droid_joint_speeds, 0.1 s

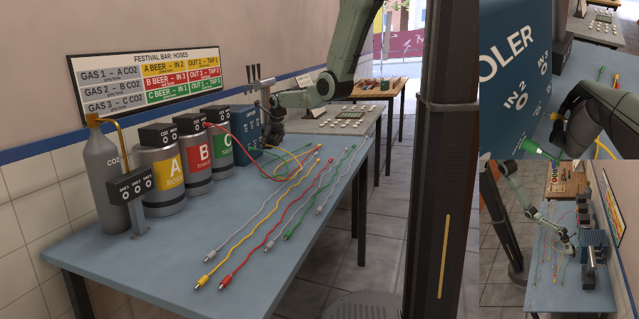R joints 44 16 68 -6 -58 71, 524 -406 867, 45 23 -86, -19 -92 -34, 2, tips 24 41 128, 24 70 131, 8 54 74, -14 53 66. Torso joints 838. Base. Camera 130 1064 1309, 32 -90 -31, -95 -31 -9

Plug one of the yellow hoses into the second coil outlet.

[-0.04, 0.11, -0.18, -0.03, 0.05, 0.05, 1.00, 0.000, 0.000, 0.000, 0.000, 0.000, 0.000, 0.000, 0.000, 0.000, 0.000, 0.000, 0.000, 0.000, 0.000, 0.000, 0.00]
